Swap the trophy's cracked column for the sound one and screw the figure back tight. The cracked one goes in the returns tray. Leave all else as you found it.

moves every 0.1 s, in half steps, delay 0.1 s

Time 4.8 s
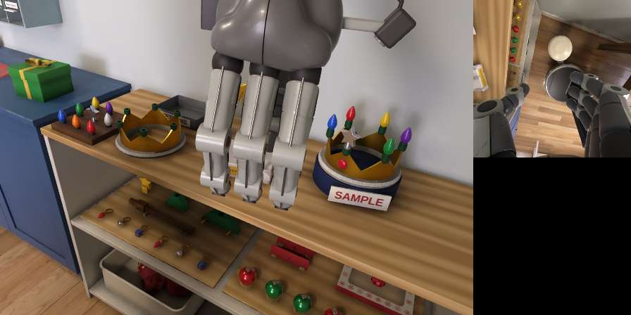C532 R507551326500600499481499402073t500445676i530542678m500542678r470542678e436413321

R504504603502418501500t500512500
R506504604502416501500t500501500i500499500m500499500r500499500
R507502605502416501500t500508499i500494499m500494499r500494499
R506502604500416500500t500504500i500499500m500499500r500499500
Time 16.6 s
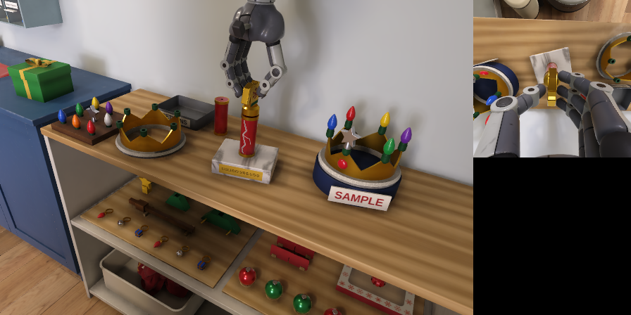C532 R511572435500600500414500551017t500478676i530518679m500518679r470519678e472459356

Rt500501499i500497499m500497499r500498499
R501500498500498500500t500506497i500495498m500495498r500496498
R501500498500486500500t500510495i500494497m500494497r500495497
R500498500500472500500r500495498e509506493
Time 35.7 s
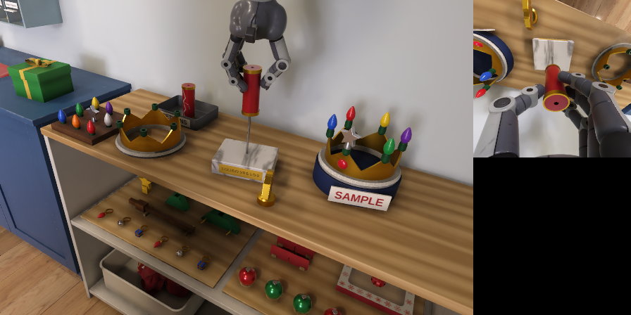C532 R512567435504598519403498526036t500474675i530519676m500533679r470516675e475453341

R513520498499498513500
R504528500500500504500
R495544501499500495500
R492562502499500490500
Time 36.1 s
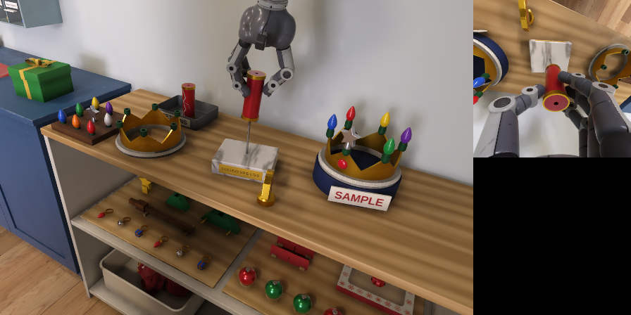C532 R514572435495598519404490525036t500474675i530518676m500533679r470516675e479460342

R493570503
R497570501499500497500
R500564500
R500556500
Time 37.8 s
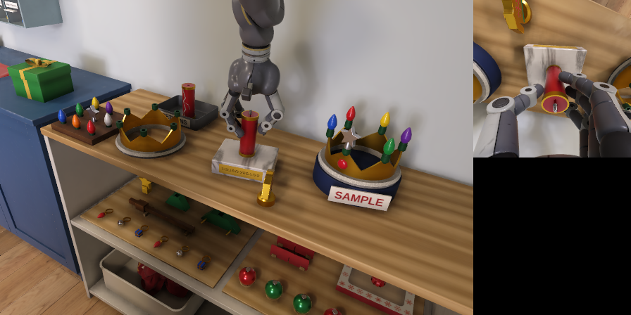C532 R512597435504598517403499526042t500471675i530521676m500536679r470518675e479470350

R500484500i500516501m500506499r500517502
R500474500t500492500i500513501m500501499r500515502
R500452500i500505501m500497500
R500432500m500496500r500504501
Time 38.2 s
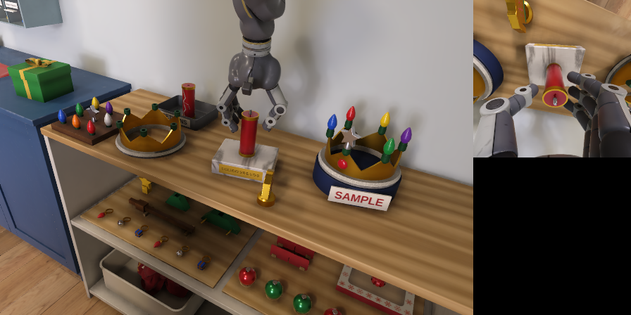C532 R512592435504598517403499526057t500461676i530537677m500541678r470535677e479467350

R499428497
R501436491
R507460476
R511484458497500501500e505484468
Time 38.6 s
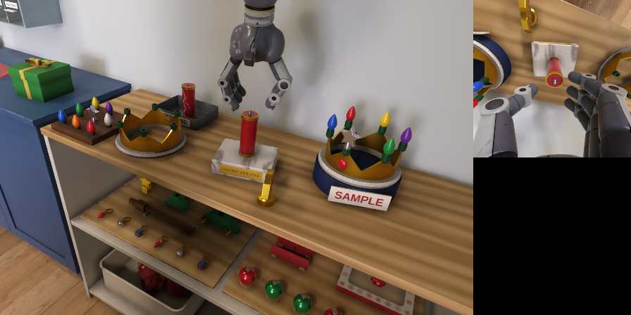C532 R513577434504598517403500526055t500460676i530538678m500538678r470537678e476458346

R518504434493500500500
R522514420492500502500
R524520414491500504500
R525524412488500504500
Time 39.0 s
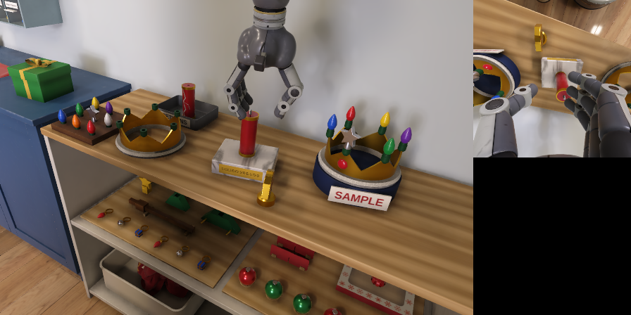C532 R516578421504599513403500526055t500460676i530538678m500538678r470537678e477455338

R522540420488498504500
R517558433488498504500
R512568453489500503500
R507566476492500502500
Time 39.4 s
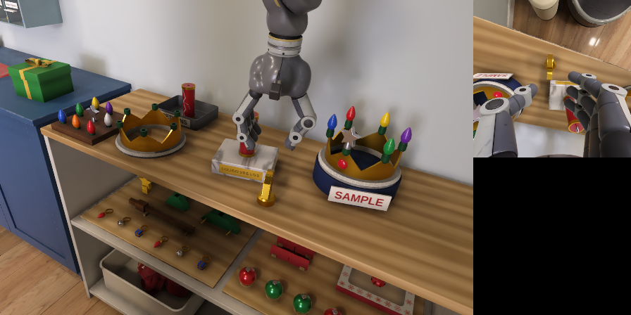C532 R521589402500600504403499525055t500460676i530538678m500538678r470537678e481458333

R502552492495500501500
R501532498
R501516498
R500506500499500497500
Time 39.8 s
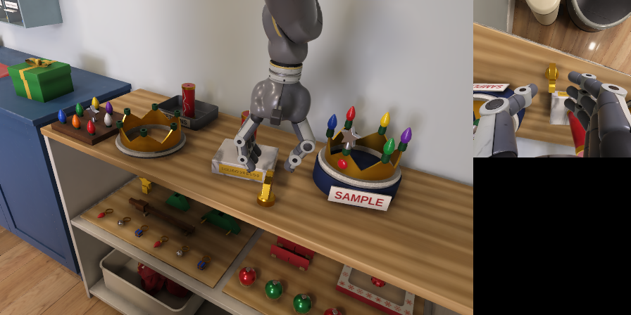C532 R522599400499600501403499525055t500460676i530538678m500538678r470537678e483465335

hold
hold
hold
R498510499t500504500i500496500m500495500r500496500
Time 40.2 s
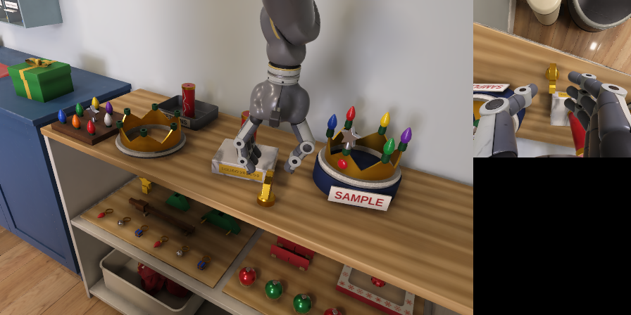C532 R522599400500600500403500525055t500460676i530538678m500538678r470537678e483465336

R499524502t500511500i500488500m500488500r500488500
R499538502500498500500t500511500m500488500
R500546500t500511500i500488500m500487500r500488500e512536503
R498540499t500511500i500488500m500487500r500488500
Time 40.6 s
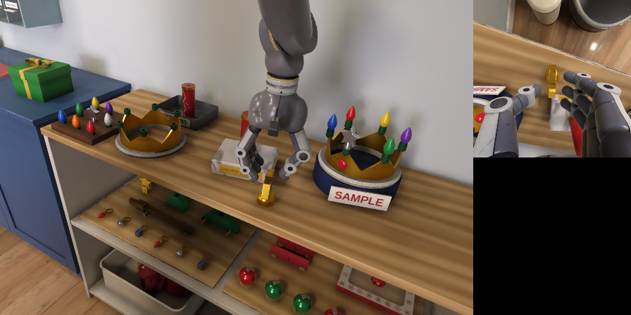C532 R522606400500600500403500524036t500469676i530528678m500528678r470527678e484468337

R500526500500500500500t500511500i500489500m500489500r500489500
R500512500t500510500i500495500m500494499r500495500
Rt500504500i500496500m500496499r500496500
Rt500499500i500499500m500499500r500499500
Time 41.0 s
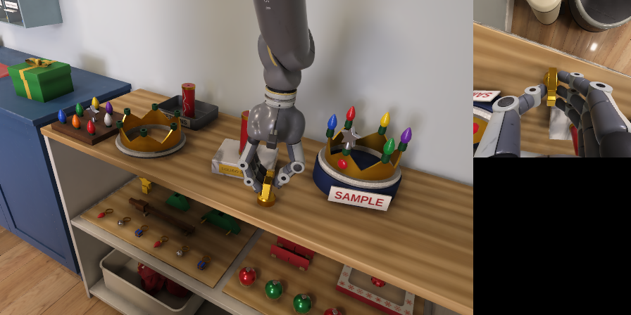C532 R522611400500600500403500524015t500479676i530518678m500517678r470517678e486474338

R500498500t500503498i500497499m500496499r500497499
R500486500t500508496i500495498m500494498r500495498
R500470500t500512496i500494498m500493498r500494498
R499442502t500511496m500494498
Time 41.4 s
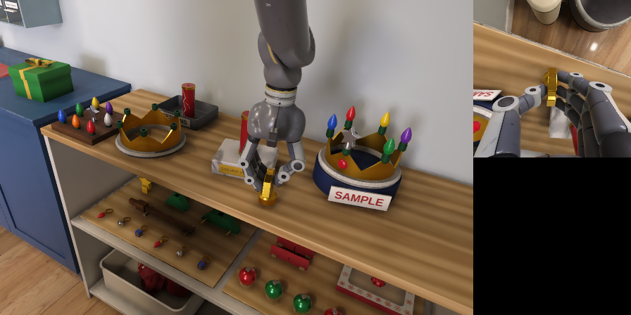C532 R522610400500600500403500524013t500480675i530516678m500516678r470516678e486473338

R499416506r500494498
R494402518499504502500i500494498m500493498
R490402532501506503500
R485408549501508503500
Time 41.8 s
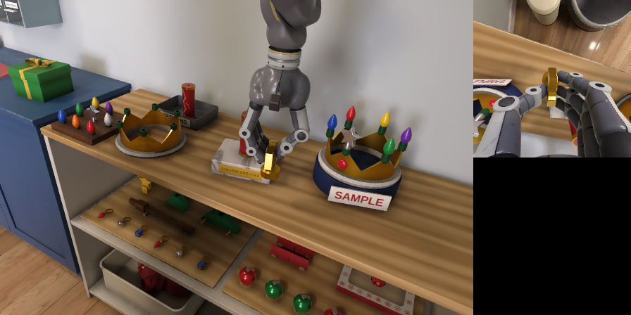C532 R521593402500600500403500526011t500481675i530516678m500516678r470515678e482462336

R481414563499510502500
R475426576499512502500
R473438584501514503500
R475446585501514503500
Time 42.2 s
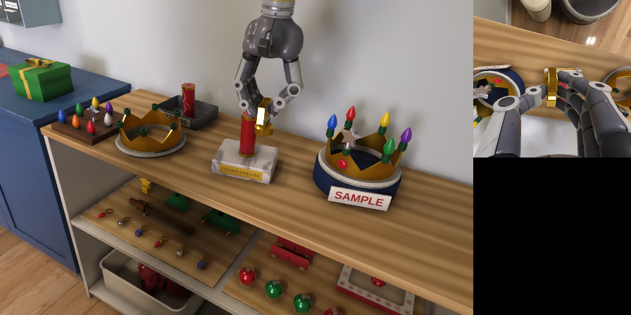C532 R516573417499600501406498534011t500481675i530516678m500515678r470515678e476454341

R476452579501514503500e485506545
R479470562501510503500e490512536
R486490543500506500500e494514529
R493512524500504500500
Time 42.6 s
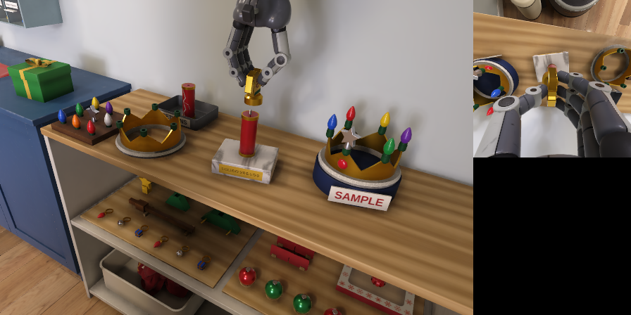C532 R511564433497600501410497542011t500481675i530516678m500515678r470515678e472455351

R499522509
R500518500
R500508500
hold
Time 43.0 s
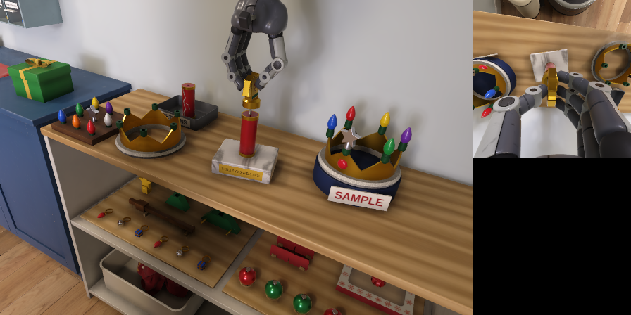C532 R511568435497600501410497544011t500481675i530516678m500515678r470515678e472458353

hold
R500500500
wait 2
R500502500
R499506502
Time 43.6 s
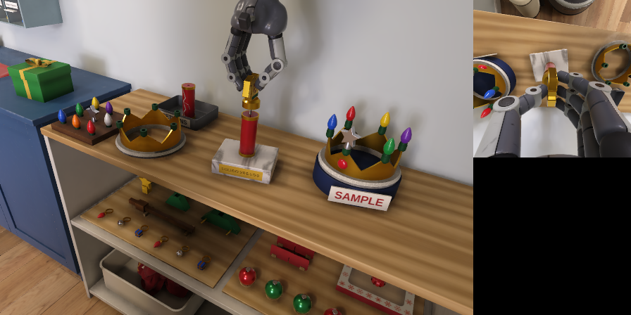C532 R511568435497600502410497543011t500481675i530516678m500515678r470515678e472458353

R500510504
R500510504
R501508503
R500508500
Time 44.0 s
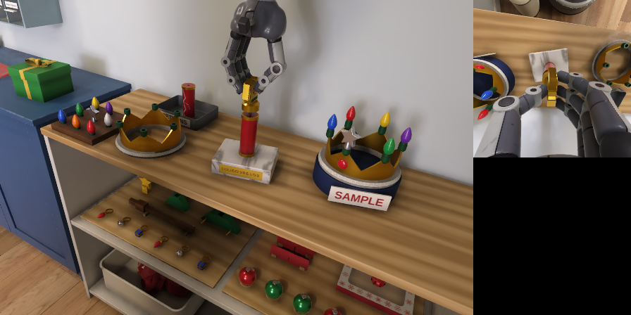C532 R511570436497600501410497543011t500481675i530516678m500515678r470515678e473460354

R500508500
R499510502
R500510500
R500508500
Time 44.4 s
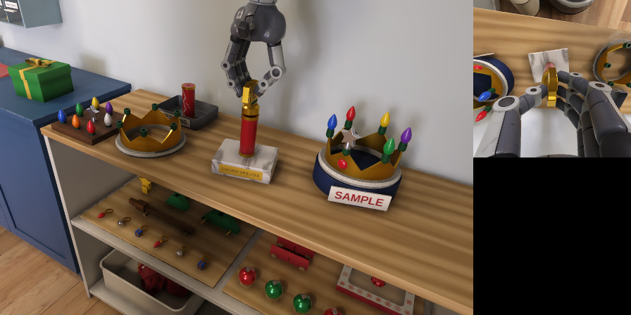C532 R511572436497600501410497544011t500481675i530516678m500515678r470515678e473461355

R496508502
hold
R499500502
hold
hold
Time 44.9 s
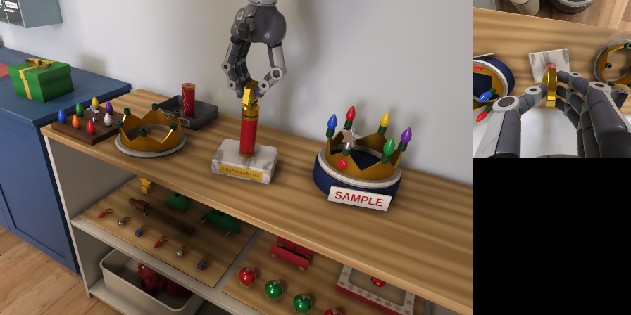C532 R511572436497600502410497544011t500480675i530515677m500515678r470515678e473461355

hold
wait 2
R498502503500526500500
R498502503500556500500
R499502502500578500500e480482518
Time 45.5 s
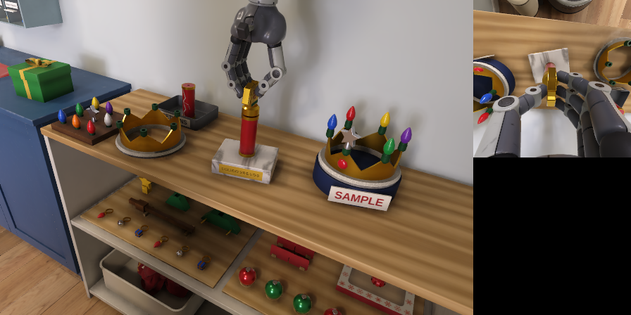C532 R511572436497600502414497550011t500480675i530515677m500515678r470515678e473461355

R499502502500594500500
R499502502500588500500
R499502502502570501500
R499502502500542500500
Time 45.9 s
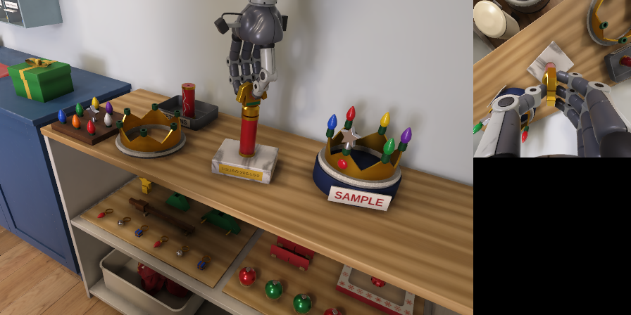C532 R511572436499600503460497592011t500480675i530514677m500514678r470515678e469457358

R498502503500516500500
hold
hold
R496504502496500500500t500506498i500498499m500497498r500497499
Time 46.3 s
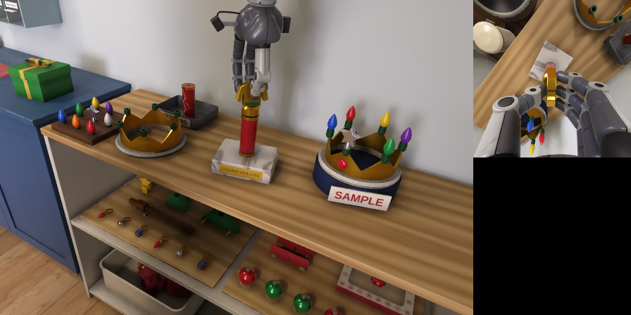C532 R512572436499600504478496598011t500480675i530514677m500514678r470515678e468456359

R493504503491500499500t500501500i500499500m500499500r500499500
R487504506491500499500t500499500i500501500m500501500r500501500
R477506512491500499500t500498500i500503500m500503500r500503500
R460506520488500497500t500497499i500504500m500504500r500505500
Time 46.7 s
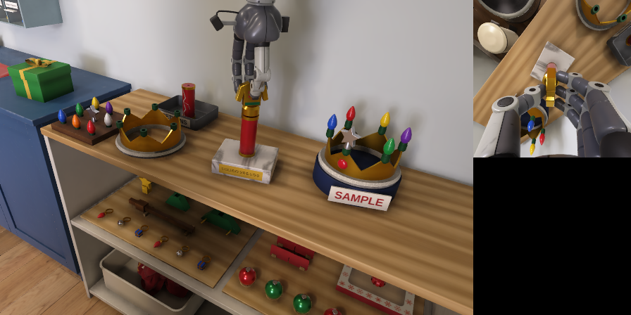C532 R511573436500600499478501598013t500478676i530515677m500515678r470515678e466457362

R447504534484500495500t500496499i500509500m500509500r500509500
R449504554481496496500t500488499i500516500m500517500r500516500
R466504568483490497500t500480499i500521501m500521501r500520501
R497504568486484496500t500479499
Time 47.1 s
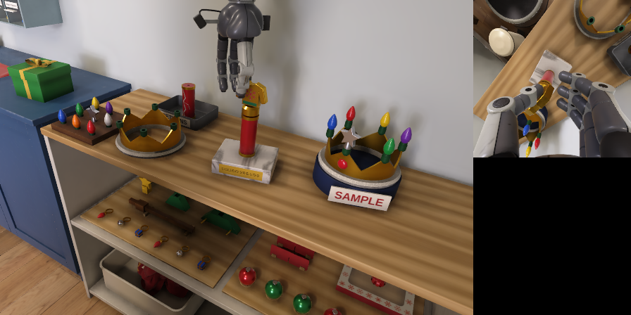C532 R502574442503599488477512597030t500469676i530523677m500523678r470524678e460461372

R526502558490480497500t500483498m500510500r500510500
R547500530495474497500t500490499i500504500
R557500499499470497500i500502500
R552500464501468498500t500498500
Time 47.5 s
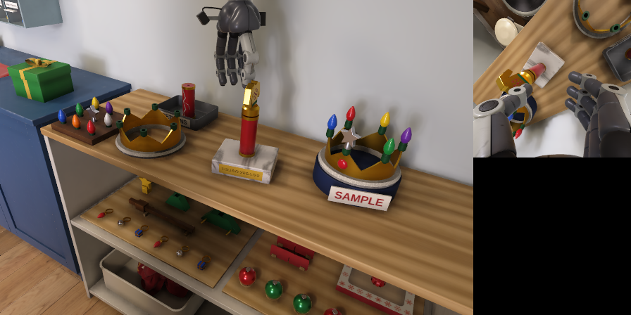C532 R504574454506598481466519592066t500450675i530538678m500539678r470539678e455477384

R534500439501468498500t500499500
R504498428500472500500t500501501
R474498431500478500500t500502501
R446498449500482500500t500503501
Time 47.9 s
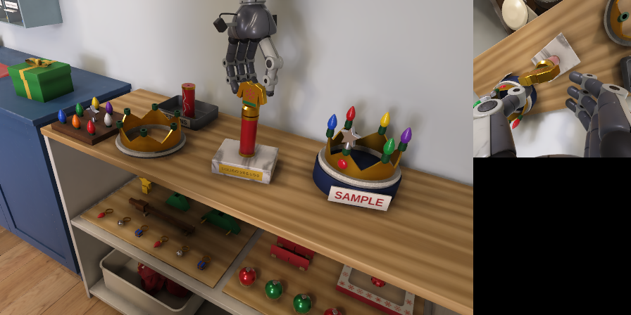C532 R513574443511598484443520580068t500449675i530540678m500540678r470540678e460467376

R430500472500488500500t500504501
R430500507500494500500t500504501
R441500540t500505501
R470500561t500505500
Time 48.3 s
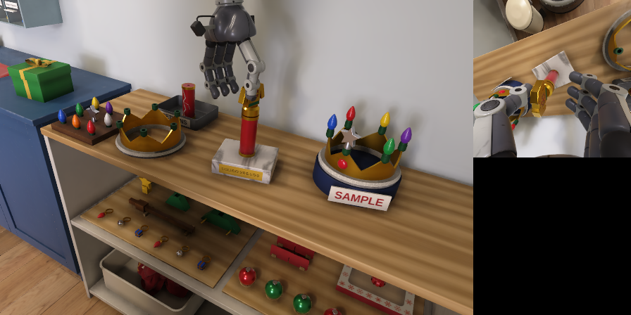C532 R500574437514598486435520574065t500451676i530540678m500540678r470540678e457454370

R500502570t500506500
R532502559
R557500537t500504500
R570500504
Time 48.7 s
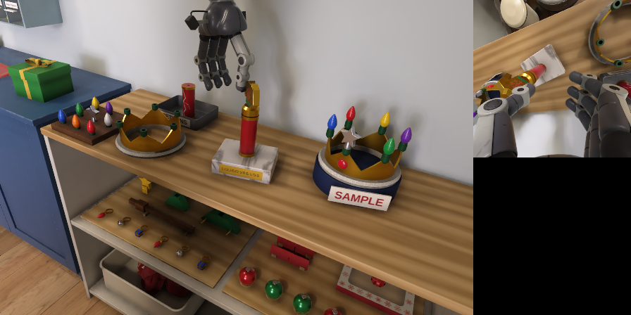C532 R497574449513598485436520574061t500455676i530540678m500540678r470540678e454464379

R568500473e532518482
R543500447
R515500432502500501500t500498499
R481500435t500497499
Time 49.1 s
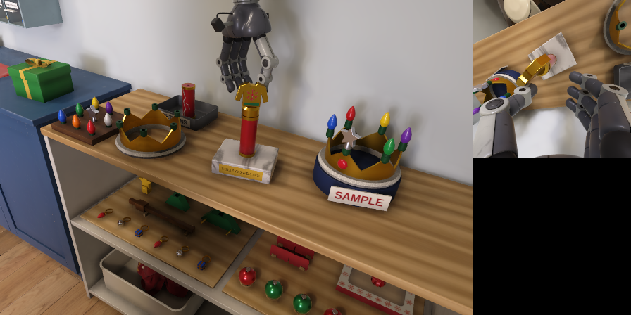C532 R511575446513598485435520574057t500459676i530540678m500540678r470540678e459468376

R454500449
R435500480t500496500
R431498510
R445500542
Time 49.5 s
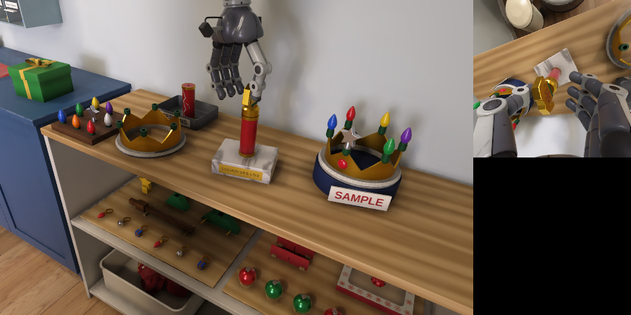C532 R503575436513598486435519574061t500456675i530540678m500540678r470540678e459455369

R469500563
R504500568t500502500
R534500560
R557502534t500503500
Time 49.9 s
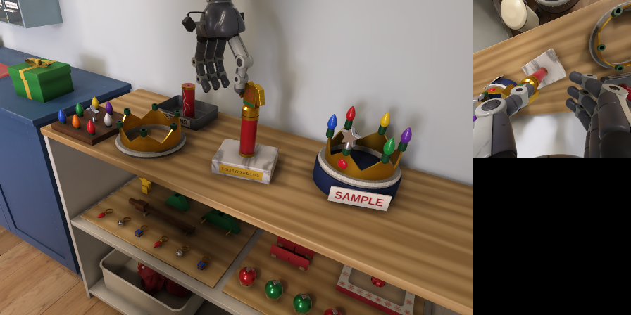C532 R497575447513598485436520574064t500453676i530540678m500540678r470540678e455461377

R569502506
R563500472
R546500446
R513500431
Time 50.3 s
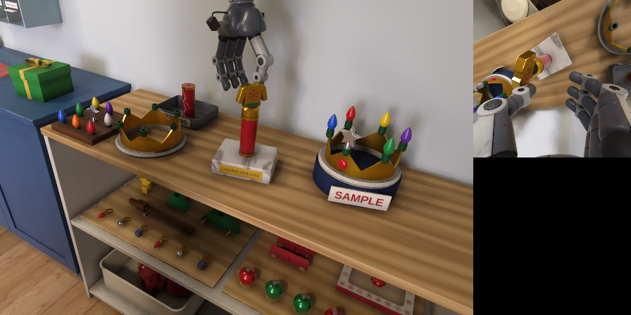C532 R509575450513598485435520574060t500457676i530540678m500540678r470540678e458470379

R480498432e510436452
R452498452t500498501e497442466
R433500479e483456485
R433500514e478480510
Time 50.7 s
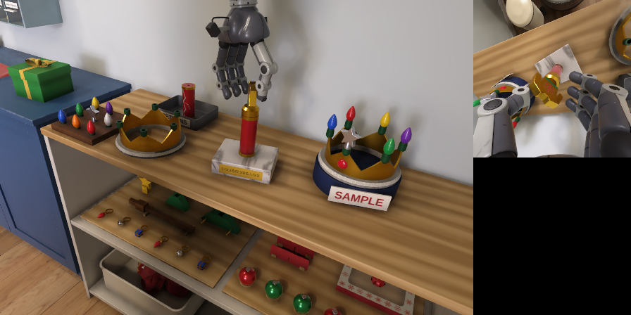C532 R507575437513598486435519574060t500456676i530540678m500540678r470540678e460458370

R444500543e476506528
R470500561499498502500e484530539
R501500568500494500500t500502499e491548542
R533500554500490500500e502554532
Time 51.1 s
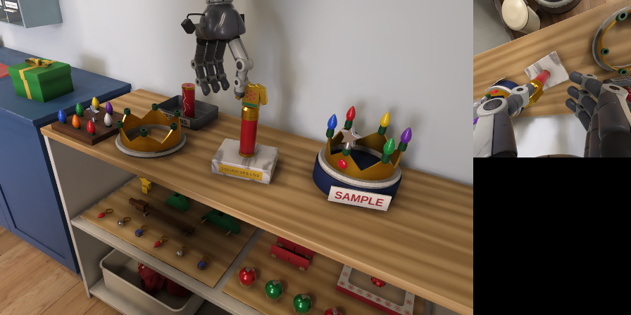C532 R496575443513598485435519573063t500454677i530540678m500540678r470540678e455458374

R554502530500484500500t500502499
R564502494500478500500t500501499
R559500463501474498500
R535500437501470498500
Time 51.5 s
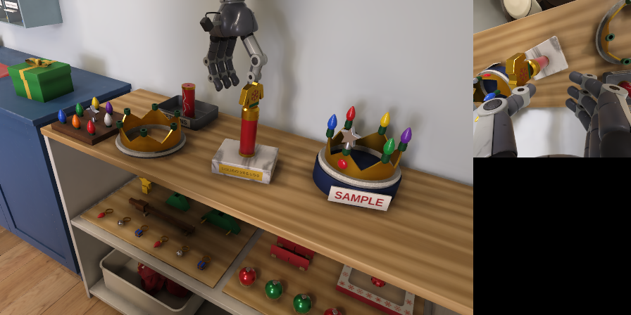C532 R505575451514598486427520565060t500457675i530540678m500540678r470540678e457467378

R505498421502468501500t500498501
R477494430507472509500
R464490448510478518500
R467490469512484523500t500499500
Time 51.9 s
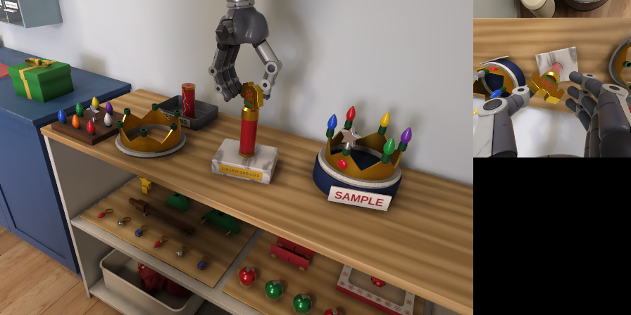C532 R509575438516598491415519549060t500457675i530540678m500540678r470540678e462455365

R479492485509488524500
R500494500506494517500
R516498508t500501500
R515500506t500502500
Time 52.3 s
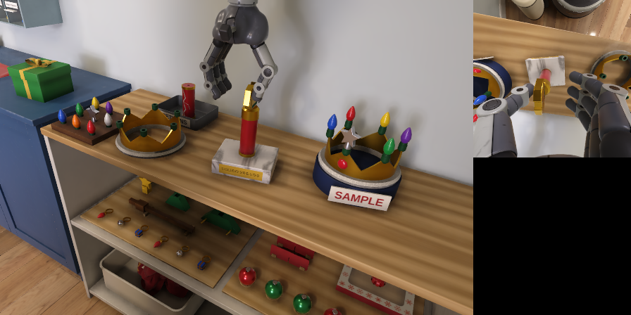C532 R503573432501600500408500539062t500454676i530540678m500540678r470540678e467453356

R505500503500500500500t500503500
hold
hold
R507502504t500503500i500496500m500497500r500497500
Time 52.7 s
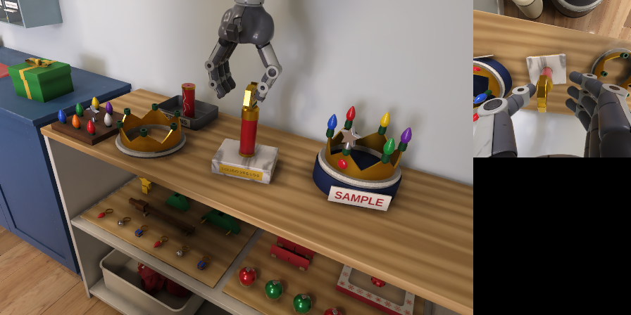C532 R505573433500600500408500539060t500457676i530540678m500540678r470540678e468454356

R515502506t500511500i500488500m500488500r500489500
R521502508t500512500i500488500r500488500
R523500509t500512500i500488500m500488500r500488500
R516500508t500512500i500487500m500488500r500488500
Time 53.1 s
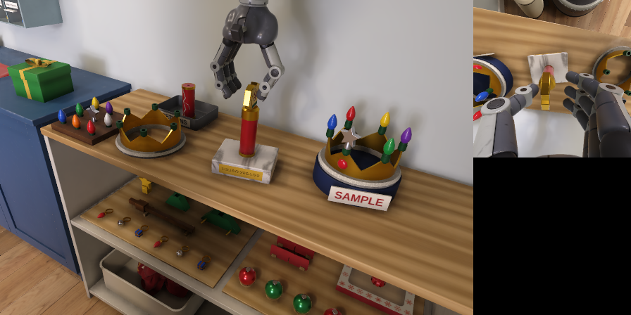C532 R508573435500600500408500539045t500464676i530531678m500532678r470532678e469456357

R511500504t500512500i500487500m500488500r500488500
R506500501t500512500i500488500m500488500r500488500
R503500499500504500500t500511500i500494500m500494500r500495500
R500500500500520500500t500505500i500496500m500495500r500495500
